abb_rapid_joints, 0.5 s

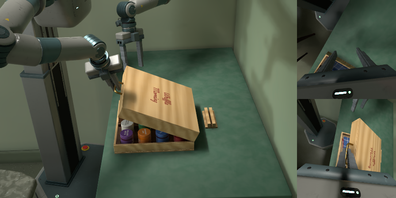R joints 81 83 -112 142 -103 44 -51, 337 -269 995, 7 49 -87, 95 24 21, 8. L joints 69 24 -110 142 45 -83 91, 318 37 929, 10 -19 -98, 52 85 -11, 80. Torso joints 848. Base. Camera 811 -1515 1751, -23 82 -52, 97 24 -5
T_ROB_R: MoveAbsJ [80.6,83.5,-112.0,141.9,-103.0,44.5,-51.4], vmax, fine, tool0;
T_ROB_R: g_MoveTo 7.8;
T_ROB_L: MoveAbsJ [68.8,24.3,-109.7,141.9,45.1,-82.7,91.1], vmax, fine, tool0;
T_ROB_L: g_MoveTo 80.4;
Set_torso [848.0];
Set_base [0.0,0.0,0.0];

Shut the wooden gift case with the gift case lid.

T_ROB_R: MoveAbsJ [72.7,83.4,-118.9,139.6,-118.6,33.5,-48.1], vmax, fine, tool0;
T_ROB_R: g_MoveTo 5.8;
T_ROB_L: MoveAbsJ [68.9,24.3,-109.6,142.0,45.3,-82.7,91.1], vmax, fine, tool0;
Set_base [0.0,0.1,0.0];
